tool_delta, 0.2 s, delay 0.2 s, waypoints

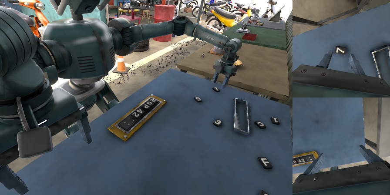R -156 256 156, 1 100 0, -61 1 -80, 110. L 417 422 721, 0 100 1, 40 2 -92, 54. Base. Camera 468, 2 59 81, 100 -3 0

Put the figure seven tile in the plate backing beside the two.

R500499500499500500500 L500498517 B500500500
